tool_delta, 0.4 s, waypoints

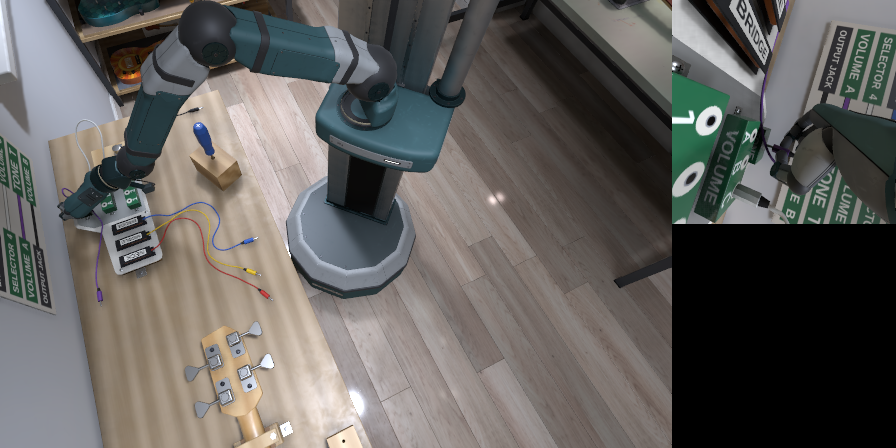R -616 838 446, -78 53 34, -41 -3 -91, 0, tips 18 35 106, 19 55 108, 6 45 63. Base. Camera 1712, 3 90 43, 100 -3 0

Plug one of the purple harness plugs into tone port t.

R502500502t501511494i502489493m500500500 B500500500
